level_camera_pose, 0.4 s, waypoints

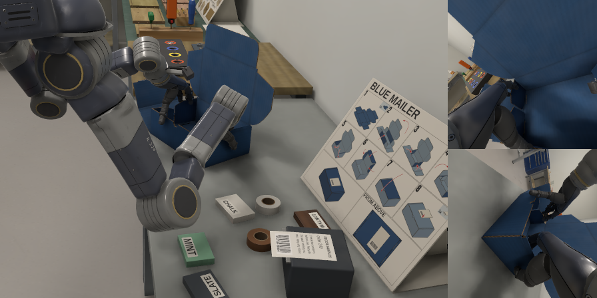R 53 604 1221, 45 81 37, -61 -3 79, 33, tips 15 30 123, 24 78 125, 6 78 125, -10 41 60, -21 40 57. L -95 582 1347, 3 100 6, -43 7 -90, 96, tips 15 31 112, 21 -121 115, 4 -131 109, -13 -118 114, -28 -114 95. Base. Camera 649, 3 45 89, 100 -7 0
R513651555545581537439497579033t500500500i500500500m500500500r500500500l500500500 L476646587503600506457507410096t500500500i500500500m500500500r500500500l500500500 B500500500

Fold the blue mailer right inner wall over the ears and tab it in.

R514651555545581537439497579015t500506499i500494500m500496499r500500503l500500499 Lt500499501m499506503l500499498
